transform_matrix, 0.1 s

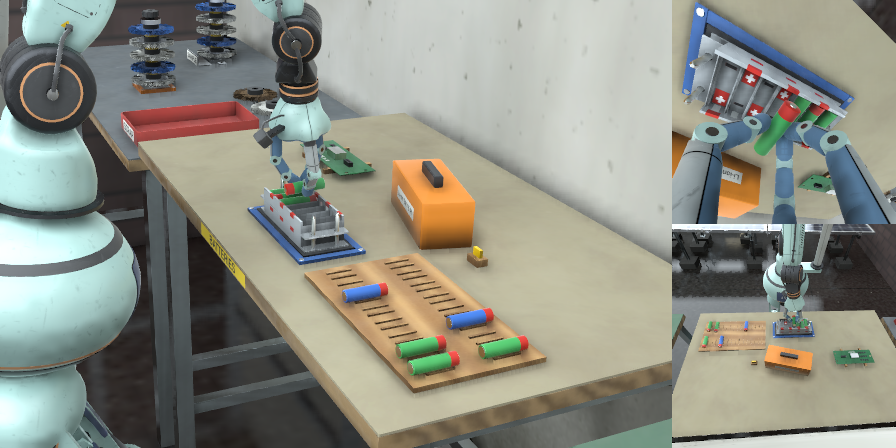R 361 17 86, 10 15 -98, 0 99 15, 11, tips 0 -23 147, 5 6 146, -8 5 143. Base. Camera -205 -1324 629, 39 83 -39, 91 -42 2
matrix: -0.995 -0.001 0.097 0.361 0.014 0.989 0.149 0.017 -0.096 0.150 -0.984 0.086; gripper: 0.011; thumb: 0.000 -0.023 0.147; index: 0.005 0.006 0.146; middle: -0.008 0.005 0.143
base: 0.000 0.000 0.000

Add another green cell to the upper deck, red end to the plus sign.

matrix: -0.995 -0.001 0.098 0.361 0.014 0.988 0.153 0.017 -0.096 0.153 -0.983 0.083; gripper: 0.000; thumb: 0.000 -0.012 0.142; index: -0.002 -0.006 0.140; middle: -0.003 0.001 0.139
